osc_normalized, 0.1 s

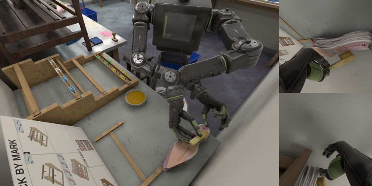R 531 252 853, 96 6 -27, -4 99 10, 41, tips 14 19 124, 23 74 125, 6 75 125, -10 40 66, -21 39 60. L 644 161 932, 48 87 -9, -53 37 77, 3, tips 14 -39 123, 22 -56 127, 5 -58 125, -12 -60 122, -28 -65 110. Base. Camera 901 40 1387, -63 -21 -75, -31 95 -1

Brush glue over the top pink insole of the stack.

[0.000, 0.000, 0.000, 0.000, 0.000, 0.000, 0.12, 0.000, 0.000, 0.000, 0.000, 0.000, 0.000, 0.000, 0.000, 0.000, 0.000, 0.000, 0.000, 0.000, 0.000, 0.000, 0.086, -0.059, 0.005, 0.023, 0.043, 0.007, 1.00, 0.000, 0.000, 0.000, 0.000, 0.000, 0.000, -0.007, -0.001, 0.008, 0.000, 0.000, 0.000, 0.000, 0.000, 0.000, 0.000, 0.000, 0.000]
